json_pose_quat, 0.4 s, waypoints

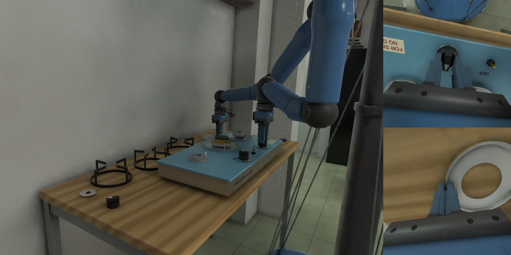R 545 -399 15, 0 0 -100, 21 98 0, 4. L 258 -34 108, 0 0 -100, 21 98 0, 24. Base. Camera 143 1095 394, 35 -91 -22, -93 -36 2
{"right": {"position": [0.545, -0.399, 0.015], "rotation": [0.000, 0.104, 0.995, 0.002], "gripper": 0.004}, "left": {"position": [0.258, -0.034, 0.108], "rotation": [0.001, 0.104, 0.995, -0.002], "gripper": 0.024}, "base": [0.000, 0.000, 0.000]}

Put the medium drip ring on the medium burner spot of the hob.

{"right": {"position": [0.538, -0.380, 0.065], "rotation": [0.002, 0.100, 0.995, 0.001], "gripper": 0.000}, "left": {"position": [0.269, -0.009, 0.138], "gripper": 0.064}, "base": [0.001, 0.000, 0.000]}
